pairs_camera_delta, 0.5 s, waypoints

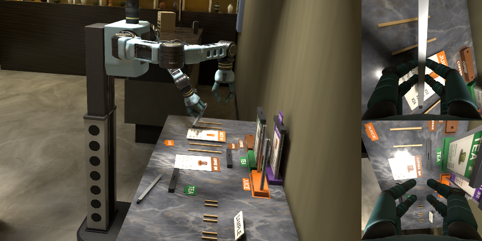R 189 -95 1667, -2 94 34, 99 6 -13, 20, tips 18 -18 131, 19 18 131, -19 18 131, -19 -18 131. L 107 -33 2132, 45 80 39, 82 -21 -53, 6, tips 18 11 131, 19 -11 130, -19 -11 130, -19 11 130. Base. Camera 782, 5 -94 -34

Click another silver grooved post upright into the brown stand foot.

R: position x=+0 y=+0 z=+0 rotation rx=+0.0 ry=+0.0 rz=+0.0 grip=-1 thumb thumb_x=+0 thumb_y=+1 thumb_z=+0 index index_x=+0 index_y=+0 index_z=+0 middle middle_x=+0 middle_y=+0 middle_z=+0 ring ring_x=+0 ring_y=+0 ring_z=+0 | L: position x=-99 y=+27 z=+48 rotation rx=-9.8 ry=-24.7 rz=+19.0 grip=-6 thumb thumb_x=+0 thumb_y=-28 thumb_z=-16 index index_x=+0 index_y=+45 index_z=-44 middle middle_x=+0 middle_y=+46 middle_z=-45 ring ring_x=+0 ring_y=-45 ring_z=-44 | base forward=+0 left=+0 turn_left=+0.0
